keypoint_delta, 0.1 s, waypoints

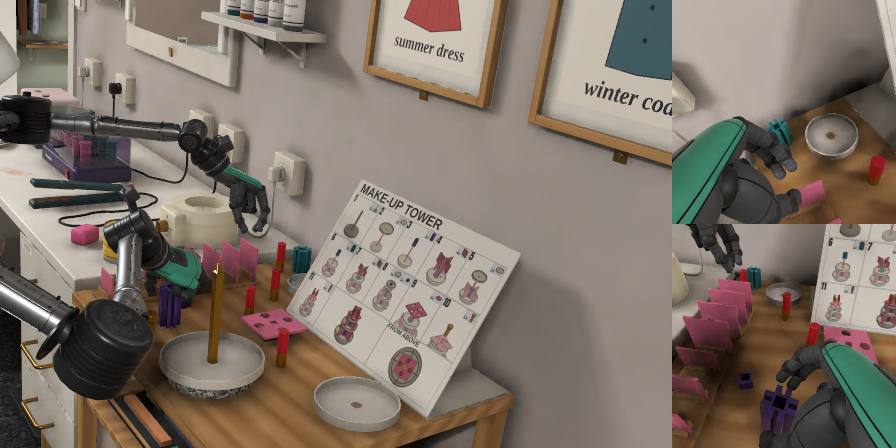R -231 622 1368, -23 85 47, 90 0 43, 52, tips 15 13 124, 24 80 125, 6 80 125, -10 40 66, -22 39 59. L -114 573 1619, 20 94 -28, -81 0 -58, 16, tips 15 -31 124, 24 -62 125, 7 -62 125, -10 -40 66, -21 -39 60. Base. Camera 1432, 4 32 95, 99 -11 0

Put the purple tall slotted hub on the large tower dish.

R500502499504501504497500499t500500500i500500500m500500500r500500499l500500499 L500500500495499497503499502t500499499i500499500m500500500r500499499l500500500 B500500500
